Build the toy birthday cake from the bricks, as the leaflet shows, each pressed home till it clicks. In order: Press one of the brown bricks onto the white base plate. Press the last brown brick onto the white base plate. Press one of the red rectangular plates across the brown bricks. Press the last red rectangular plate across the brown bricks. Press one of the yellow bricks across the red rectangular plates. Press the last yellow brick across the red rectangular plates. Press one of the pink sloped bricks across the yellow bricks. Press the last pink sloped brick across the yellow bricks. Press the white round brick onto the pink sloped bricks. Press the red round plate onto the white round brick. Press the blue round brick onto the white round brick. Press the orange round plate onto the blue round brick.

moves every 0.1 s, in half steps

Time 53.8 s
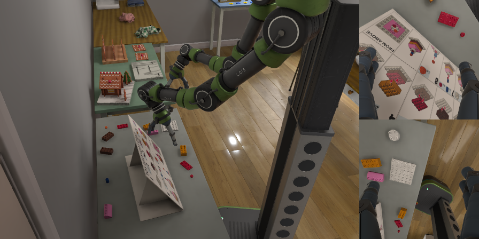C536 R494724631497600501586502551126t500425646i512574647m488574647e566655574 L478724526500600504579503439126t500575645i512426647m488426647e527639481

R502498499 L503498497
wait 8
L502500496501500502500t500499500i500501500m500501500
L505504488504502507500t500491500i500509500m500509500
L510510475509504513500t500488500i500512500m500512500
L514510453514506522500t500489500i500511500m500511500
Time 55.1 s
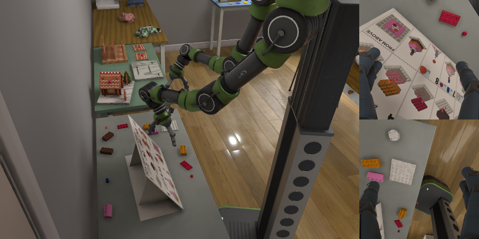C536 R494724632497600501586502551126t500425646i512574647m488574647e566655574 L479725524496600506578507438116t500568646i512434647m488434647e531643478

L516504430518508530500t500489500i500511500m500511500
L513486409519508534500t500489500i500511500m500511500
L510468393518510535500t500489500i500511500m500511500
L504452390515510535500t500489500i500511500m500511500
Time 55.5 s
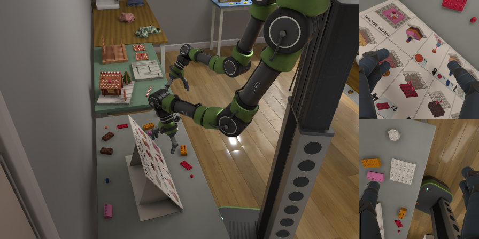C536 R494724631497600501586502551126t500425646i512574647m488574647e566655574 L480723511479596518572528436090t500554646i512447647m488447647e549655461

L502444390512512532500t500489498i500511497m500511497
L499438392508512527500t500489494i500511493m500511493
L497434394505512524500t500488488i500512487m500512487
L497432396504512523500t500488486i500512487m500512487
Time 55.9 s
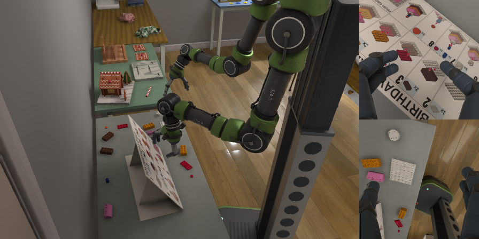C536 R494724631497600501586502551126t500425646i512574647m488574647e566655575 L479713492464590526561544434061t500540640i512462640m488462640e565659448

L498432398503512521500t500489489i500511490m500511490
L499434405500512518500t500490494i500510495m500510495
L500438415498510515500t500500499i500499500m500499500
L499448432498508510500t500490495i500507497m500507497
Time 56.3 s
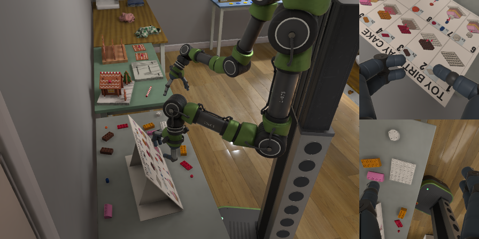C536 R494724631497600501586502551126t500425646i512574647m488574647e566655575 L479701475456585530550551430038t500529630i512473631m488473631e575659443

L498460446498506507500t500498499i500502499m500502499
L498476467t500489495i500509497m500509497
L501488483498502501500t500500502i500502501m500502501
Lt500495498i500504499m500504499
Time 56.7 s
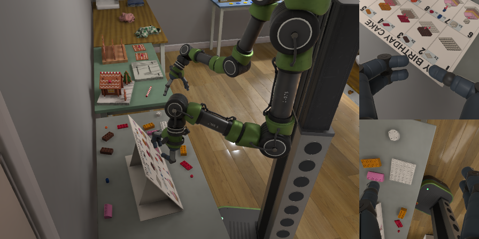C536 R494724631497600501586502551126t500425646i512574647m488574647e566655575 L478696468455584531547552428027t500522627i512478629m488478629e577659443

Lt500503503i500498502m500498502
R503498497
Li500498501m500498501
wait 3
L503500497
hold
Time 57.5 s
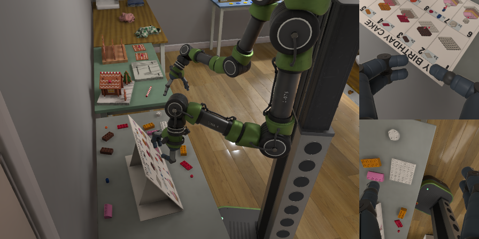C536 R494724631497600501586502551126t500425646i512574647m488574647e566655575 L478696468455584531547551428030t500524630i512477630m488477630e577659443

hold
B501498499
L502498499 B504492495
B508484489
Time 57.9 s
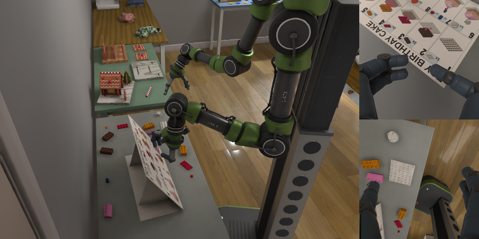C536 R495723634497600501587502550126t500425646i512574647m488574647e566655576 L478696471455584531546552428030t500524630i512477630m488477630e576659444

B512475483
B515467478
B518460473
B521453468
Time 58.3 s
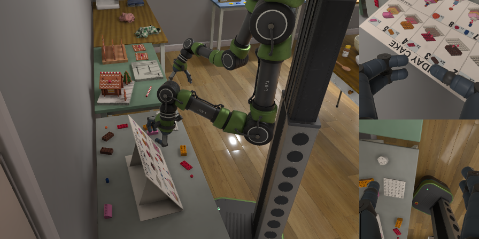C536 R499724654497600501589502545126t500425646i512574647m488574647e566655593 L471696492457584534541552425030t500524630i512477630m488477630e568659460

B524448465
B525444462
B526441460
B527439459
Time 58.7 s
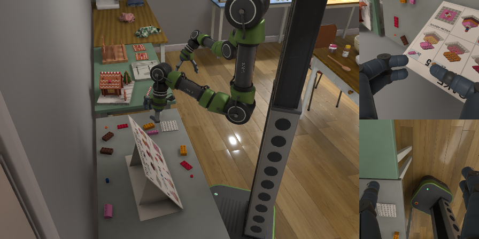C536 R511724695497600501595502533126t500425646i512574647m488574647e570655621 L463696538462584539531551420030t500524630i512477630m488477630e556659489

B528438458
B527438458
B526440459
B525443461
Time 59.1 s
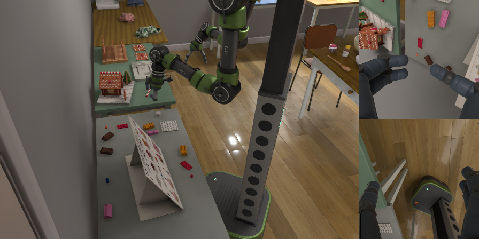C536 R529724733497600501598502520126t500425646i512574647m488574647e578655652 L461696584467584543521551417030t500524630i512477630m488477630e547659523

B524447464
B522452468
B519459472
B516466477
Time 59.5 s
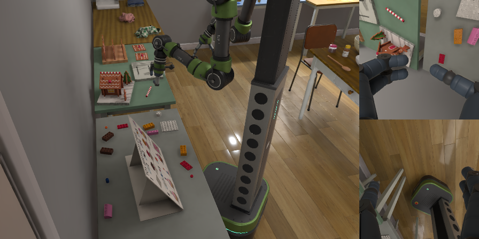C536 R545725760497600502599503511126t500425646i512574647m488574647e587655675 L464696618471584546513551415030t500524630i512477630m488477630e544659551

B513473482
B509481487
B505490493
hold
